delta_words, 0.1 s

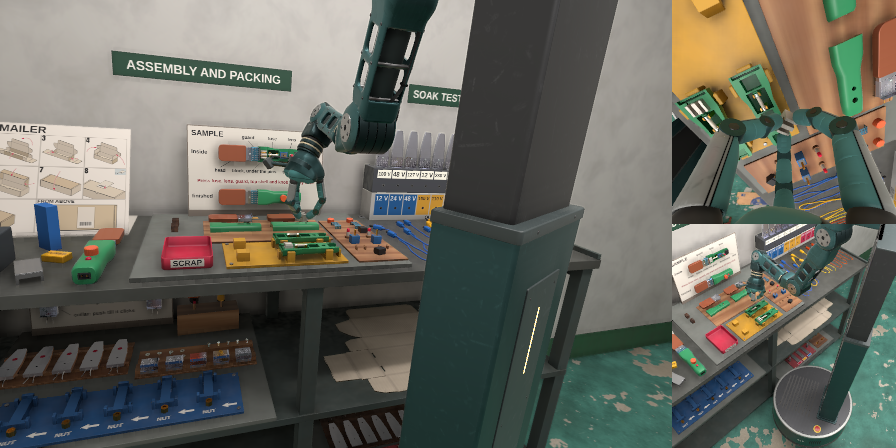R -70 256 1006, -3 99 15, 55 -11 83, 19, tips 0 -11 151, 18 11 152, -18 10 152. Base. Camera 357, 2 27 96, 100 -8 0

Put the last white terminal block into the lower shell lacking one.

R left 8 near 29 tipnear 7 cw 11 tipright 1 close 15t500504498i493495497m507496497 B500500500
